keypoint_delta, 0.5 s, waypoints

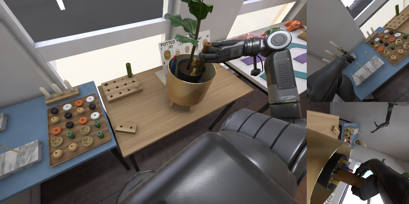R 231 317 503, -55 38 74, -80 -1 -60, 26, tips 15 25 124, 23 66 125, 6 66 125, -10 43 55, -22 42 51. L -543 339 -13, 0 100 0, 36 0 -93, 96, tips 15 31 112, 21 -124 112, 4 -125 113, -13 -125 110, -29 -121 89. Base. Head -36 52. Camera 679, 1 80 60, 100 -1 0

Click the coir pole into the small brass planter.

R501510500487500491511500509t501521494i499490497m499489496r500500500l501499501 L500500500500500500500500500t500500500i500500499m500500500l500500500 B500500500 E500500
